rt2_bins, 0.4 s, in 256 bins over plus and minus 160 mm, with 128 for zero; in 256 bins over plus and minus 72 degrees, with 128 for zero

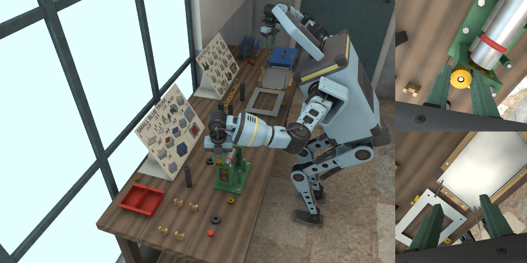R 432 -298 255, 0 0 -100, -57 -82 0, 50. L 428 671 151, 0 0 -100, -96 -28 0, 26. Base. Camera 91 1572 1083, 33 -71 -62, -92 -37 -7

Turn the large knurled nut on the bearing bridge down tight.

0 128 128 128 128 128 128 140 128 128 128 128 128 41 218 128 128 128
